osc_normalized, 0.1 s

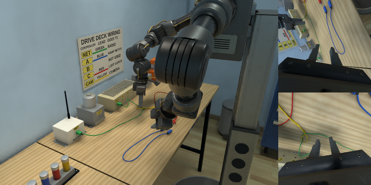R 413 46 94, 4 0 -100, -31 95 -1, 30. L 251 323 174, 53 -47 -71, -29 68 -67, 36. Base. Camera 11 1101 681, 33 -84 -42, -93 -36 0

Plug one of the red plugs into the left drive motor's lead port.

[-0.147, 0.025, 0.006, -0.017, 0.027, 0.243, 0.45, -0.003, 0.005, 0.002, -0.008, -0.003, 0.007, 0.34, 0.000, 0.000, 0.000]
